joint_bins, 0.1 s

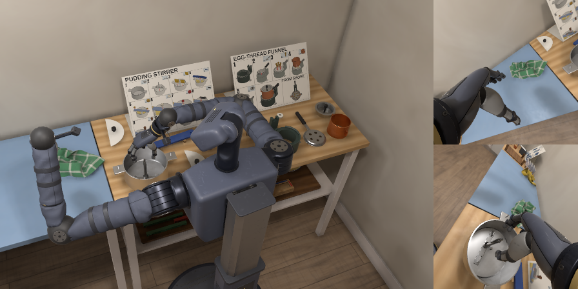R joints 84 9 -85 99 75 -60 18, 432 158 145, -1 0 -100, 27 96 0, 58, tips 15 10 125, 24 84 126, 6 82 125, -10 40 66, -21 39 59. L joints 32 69 26 109 75 -115 9, 400 493 332, 0 0 -100, -100 0 0, 96, tips 15 12 123, 21 -106 124, 4 -106 125, -13 -107 122, -28 -104 102. Torso joints 703. Base. Camera -761 517 1520, 60 -35 -72, -45 -89 6

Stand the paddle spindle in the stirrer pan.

127 128 127 128 127 129 128 106 128 130 128 128 124 128 128 125 128 128 128 128 128 128 128 128 128 128 128 128 128 128 255 128 128 128 128 128 128 128 128 128 128 128 128 128 128 128 128 128 128 128
